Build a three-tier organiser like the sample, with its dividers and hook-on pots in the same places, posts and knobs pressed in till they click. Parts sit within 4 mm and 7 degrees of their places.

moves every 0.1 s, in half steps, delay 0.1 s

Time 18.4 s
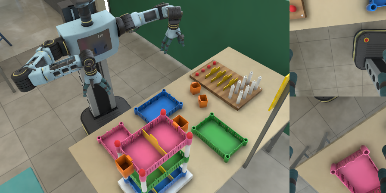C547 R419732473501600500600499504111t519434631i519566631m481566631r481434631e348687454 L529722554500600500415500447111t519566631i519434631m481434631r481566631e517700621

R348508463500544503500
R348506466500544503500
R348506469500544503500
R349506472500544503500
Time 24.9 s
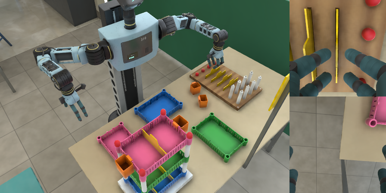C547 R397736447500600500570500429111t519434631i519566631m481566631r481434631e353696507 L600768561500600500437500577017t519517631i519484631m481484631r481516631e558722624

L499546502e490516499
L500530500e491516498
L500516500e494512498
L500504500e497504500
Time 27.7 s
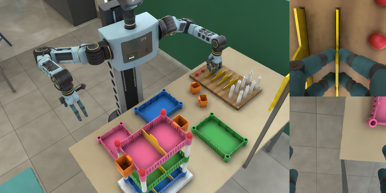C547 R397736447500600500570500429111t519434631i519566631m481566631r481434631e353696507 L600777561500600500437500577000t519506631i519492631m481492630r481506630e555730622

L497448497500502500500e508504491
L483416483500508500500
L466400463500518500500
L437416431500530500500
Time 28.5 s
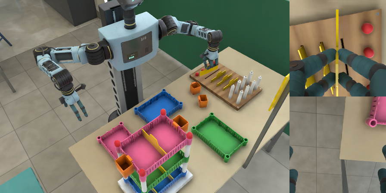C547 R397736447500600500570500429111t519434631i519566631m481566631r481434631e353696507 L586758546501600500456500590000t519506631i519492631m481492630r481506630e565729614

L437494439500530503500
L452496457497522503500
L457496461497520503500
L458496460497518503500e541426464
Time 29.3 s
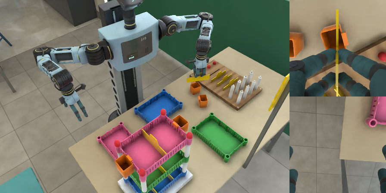C547 R397736447500600500570500429111t519434631i519566631m481566631r481434631e353696507 L568756527500600500485500599000t519506631i519492631m481492630r481506630e583711600

L402490417500542500500e499588350
L387488410500548500500e493560335
L377488407499552502500e485532328
L372486410499554502500e479504333
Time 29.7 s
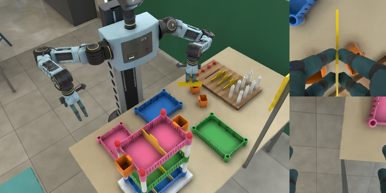C547 R398736447500600500570500429111t519434631i519566631m481566631r481434631e353696507 L551755512500600501511500599000t519506631i519492631m481492630r481506630e583728575

L368486415499552502500e466490338
L367488419499552502500e453480345
L364488422497552503500e449456355
L363488424497552503500e447428364
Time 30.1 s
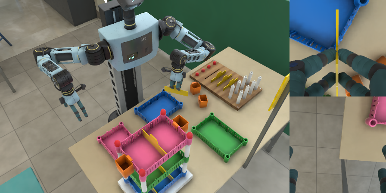C547 R397736446500600500570500429111t519434631i519566631m481566631r481434631e353696507 L528753497500600501541499591000t519506631i519492631m481492630r481506630e577728546

L364492425497552503500e442404373
L373502430497548503500e435402391
L400530445497538503500e444432424
L432556463499526504500e458474457
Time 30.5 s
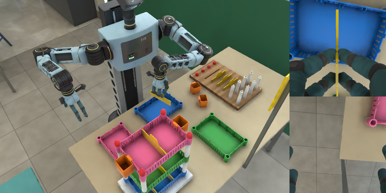C547 R397736446500600500570500429111t519434631i519566631m481566631r481434631e353696507 L505752483501600501568498574000t519506631i519492631m481492630r481506630e567714523

L464564480e477506483
L485554493e488524498
L496532499e499518504
hold
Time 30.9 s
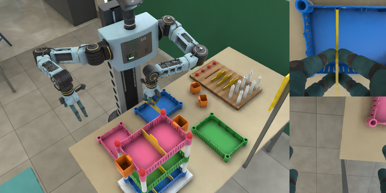C547 R397736446500600500570500429111t519434631i519566631m481566631r481434631e353696507 L496761478501600501576498565000t519506631i519492631m481492630r481506630e561711517

hold
L500500503
hold
hold
hold
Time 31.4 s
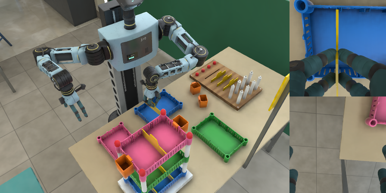C547 R397736446500600500570500429111t519434631i519566631m481566631r481434631e353696507 L496763478500600501575500566000t519506631i519492631m481492630r481506630e561712518

hold
L502498504
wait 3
L498512506499502502500
L495528509499504502500
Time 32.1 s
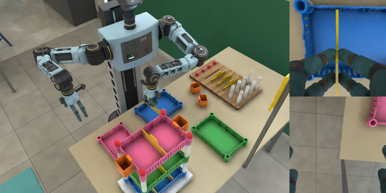C547 R397736446500600500570500429111t519434631i519566631m481566631r481434631e353696507 L496763478500600501575500566000t519506631i519492631m481492630r481506630e561712518

L495540509
L498544506
L500544503
L500544503
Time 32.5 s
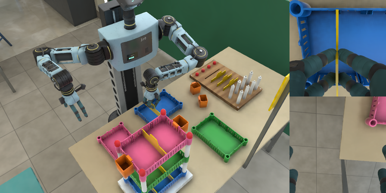C547 R397736447500600500570500429111t519434631i519566631m481566631r481434631e353696507 L495769479499600500577500564000t519506631i519492631m481492630r481506630e561715519

L500542503
L500536503
L500524503
hold
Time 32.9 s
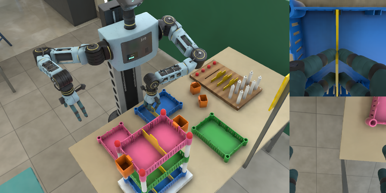C547 R397736446500600500570500429111t519434631i519566631m481566631r481434631e353696507 L495776479499600501577500564000t519506631i519492631m481492630r481506630e560718519

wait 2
Lt500493497i500512494m500511495r500489495
Lt500498499i500504498m500504498r500496498
L502498501t500501500i500499500m500499500r500501500
Lt500503500i500497500m500497500r500503500
Lt500505500i500495500m500495500r500505500
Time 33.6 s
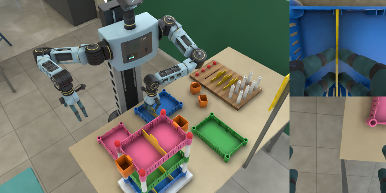C547 R397736447500600500570500429111t519434631i519566631m481566631r481434631e353696507 L495778479499600500577501564001t519507631i519490631m481491631r481508631e560719520

Lt500510500i500491500m500491500r500510500
Lt500508500i500494500m500494500r500508500
Lr500505500
Lt500501500
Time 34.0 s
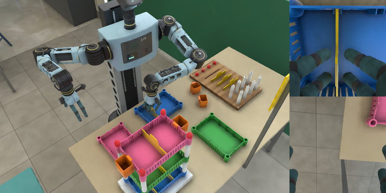C547 R397736446500600500570500429111t519434631i519566631m481566631r481434631e353696507 L495778479499600500577501564017t519517631i519483631m481484631r481516631e560719520

L500498503
L500494503
L500474503
L502448504
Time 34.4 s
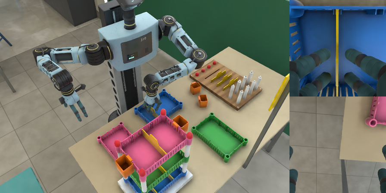C547 R397736446500600500570500429111t519434631i519566631m481566631r481434631e353696507 L495777479499600500577501564018t519517631i519483631m481483631r481517631e560719520

L509412508498496499500
L520386514500492500500
L544378529500482500500
L571388547500474500500e560450540
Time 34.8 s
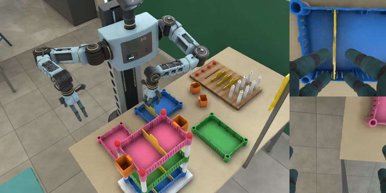C547 R397736446500600500570500429111t519434631i519566631m481566631r481434631e353696507 L497762480499600500575501566018t519517631i519483631m481483631r481517631e563714519

L598420564501462498500
L614452575501456498500
L625480582503450500500
L628496584503448500500
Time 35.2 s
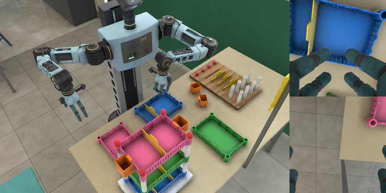C547 R397736447500600500570500429111t519434631i519566631m481566631r481434631e353696507 L513749491499600499559502581018t519517631i519483631m481483631r481517631e575708530

L629504586503448500500
L629508586501448498500
L631508587503448497500
L631510587503448497500
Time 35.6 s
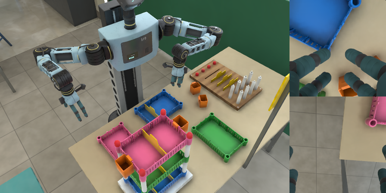C547 R397736447500600500570500429111t519434631i519566631m481566631r481434631e353696507 L536749505499600499531502595018t519517631i519483631m481483631r481517631e588707556

L630508588503448500500
L629508586501448498500
L628508587501448498500
L629508586501448498500
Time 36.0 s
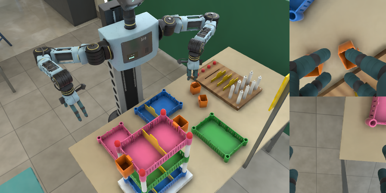C547 R397736447500600500570500429111t519434631i519566631m481566631r481434631e353696507 L558751519499600499501501600018t519517631i519483631m481483631r481517631e588702587

L629508586501448498500
L629508586501448498500
L629506586501448498500e448470577
L629508586501450498500e456480555
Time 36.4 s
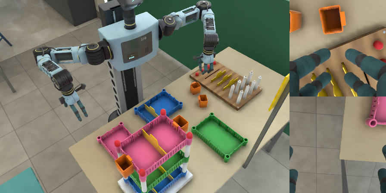C547 R397736447500600500570500429111t519434631i519566631m481566631r481434631e353696507 L577752532499600499474501597018t519517631i519483631m481483631r481517631e579693608

L626514583501450498500e465486541
L619524579501452498500e477490525
L593544563503462497500e488498514
L563564543503474497500e500502500
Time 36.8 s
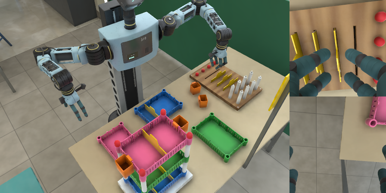C547 R397736447500600500570500429111t519434631i519566631m481566631r481434631e353696507 L602755547499600499444500583018t519517631i519483631m481483631r481517631e573690617

L533568523
L512558510
L503534503
hold
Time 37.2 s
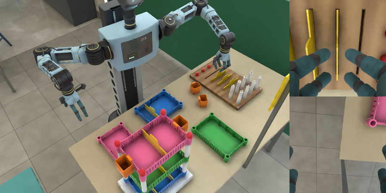C547 R398736447500600500570500429111t519434631i519566631m481566631r481434631e353696507 L608766551500600500437500578018t519517631i519483631m481483631r481517631e573691617

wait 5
L498500499
hold
hold
hold
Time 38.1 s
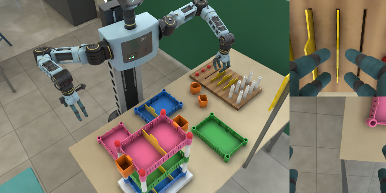C547 R397736447500600500570500429111t519434631i519566631m481566631r481434631e353696507 L608767551500600500437500578018t519517631i519483631m481483631r481517631e574691616

L499514502
L499528502
L499540502
L500540500
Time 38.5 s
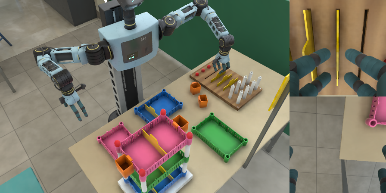C547 R397736447500600500570500429111t519434631i519566631m481566631r481434631e353696507 L607770551500600500437500578018t519517631i519483631m481483631r481517631e574691616

L498538499
L497532500
L499520502
hold
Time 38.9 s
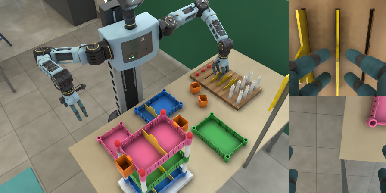C547 R398736447500600500570500429111t519434631i519566631m481566631r481434631e353696507 L607776551500600500437500578018t519517631i519483631m481483631r481517631e575692614

hold
hold
Lt500496500i500504500m500504500r500496500
hold
Lt500496500i500504500m500504500r500496500
